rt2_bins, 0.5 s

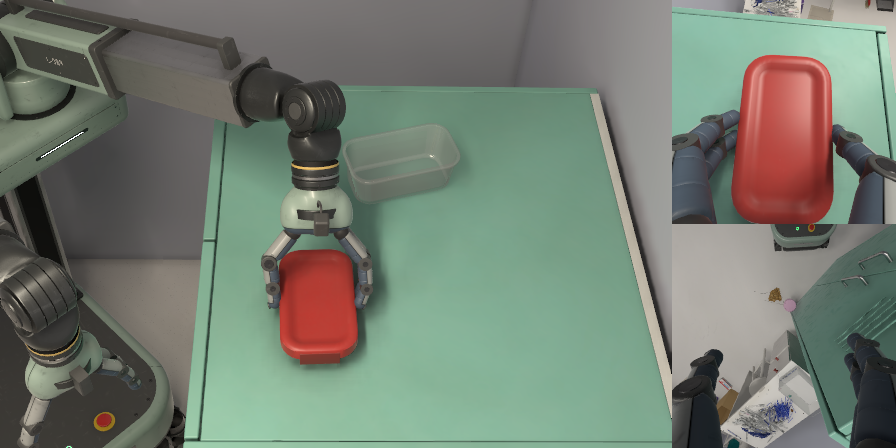R 683 -170 1200, 0 0 -100, 0 100 0, 126, tips 0 -75 146, 12 74 147, -12 74 147. L 782 139 1238, 42 -37 -83, -67 -74 -1, 92, tips 0 56 146, 12 -53 147, -12 -53 146. Camera 1301 -395 2283, -43 47 -77, 71 70 2

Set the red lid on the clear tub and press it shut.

0 128 128 128 128 128 128 0 128 128 128 128 128 128 128 128 128 122 138 179 127 142 198 99 128 128 128 128 128 128 128 128 128
